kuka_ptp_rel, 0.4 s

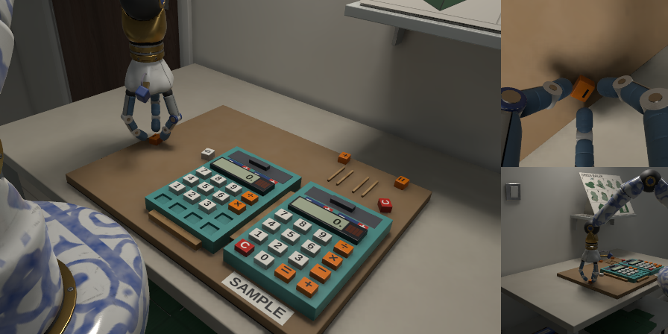R joints -37 44 -5 94 5 43 -74, 479 277 845, -1 -1 -100, -24 97 -1, 29, tips 0 -22 147, 20 12 147, -19 11 146. Torso joints 534. Base. Camera 17 -328 1252, 66 51 -55, 64 -77 5

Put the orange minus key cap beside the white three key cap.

PTP_REL {A1 -0.64, A2 0.71, A3 -0.90, A4 -0.11, A5 1.08, A6 -0.49, A7 -0.80}
